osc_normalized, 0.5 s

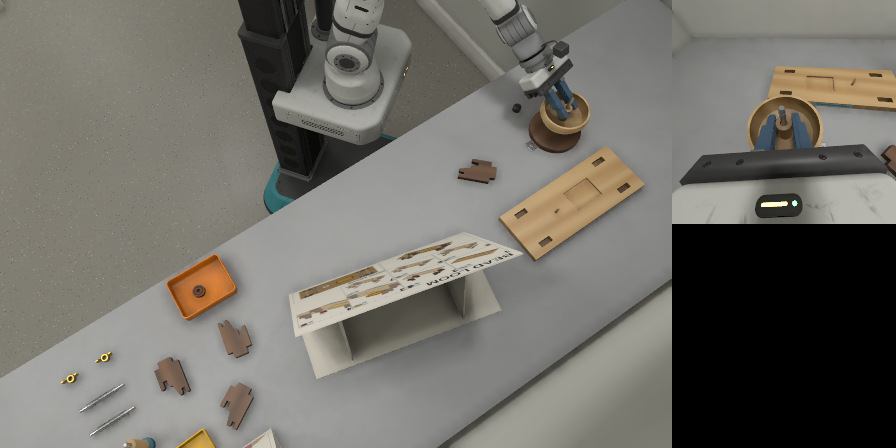R 586 -12 958, 75 -34 -57, -41 -91 1, 21. Camera 422 -853 2078, -19 33 -93, 93 36 -6

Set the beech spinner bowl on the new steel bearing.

[-0.002, -0.001, -0.078, 0.001, -0.002, 0.007, 0.99]
